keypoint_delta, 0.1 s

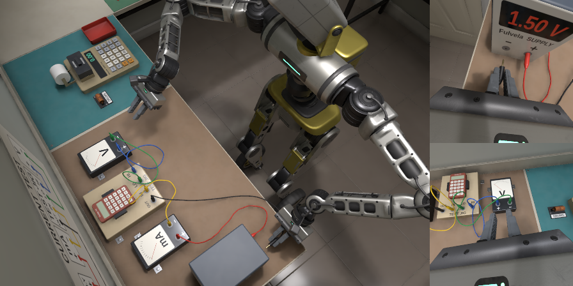R -264 990 632, -60 71 -36, -62 -13 78, 21. L 208 1121 231, -52 76 -39, -60 0 80, 10. Base. Camera 1182, 1 89 46, 100 -1 0

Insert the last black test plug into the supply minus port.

R500500500501499500501499501 L484505488505501494493501510 B500500500
